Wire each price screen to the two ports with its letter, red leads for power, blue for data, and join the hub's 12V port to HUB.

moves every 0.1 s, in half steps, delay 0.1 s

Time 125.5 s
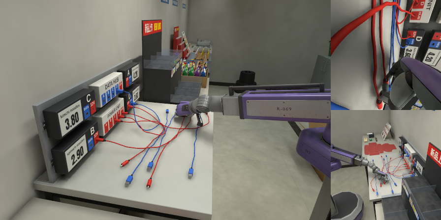C523 R530623525519560578402504521000t517536604i519558604m507532571r492528565l483531556e568584468

R472442458499474496500t501504498i501496498m500501499r500501498l501500501
R456458441501466494500i501495497m500501500l501500502
R447474430499462493500t500505497i501494497m500500501
R443484425499460493500t500506496l500500501
R441486422501458494500t500507496i501493496m500500499
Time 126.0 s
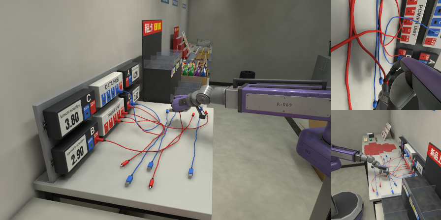C523 R519614511500560580401510493000t517536604i519558604m507533571r492529565l483531557e567575461

R442488424501458494500t501507496
R442490421501458494500
R441490419501458494500
R441488422502458493500
R441488422502460493500
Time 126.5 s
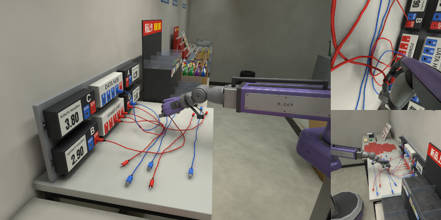C523 R503611491475559577410516459000t517536604i519558604m507533570r492529565l483531557e561571454

R442488424502460493500
R440490425501460494500
R438492432503458495500
R432496444503458495500
R427502456503458495500
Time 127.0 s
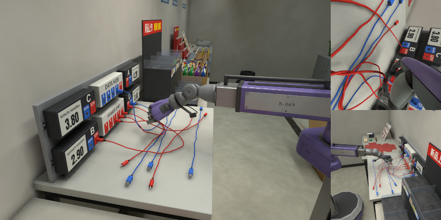C523 R487609473453559566431522431000t517536604i519558604m507533570r492529565l483531557e550568450

R421508471505458496500
R416514485505458496500
R409518498505458496500
R403522510505460496500
R408522516506464498500
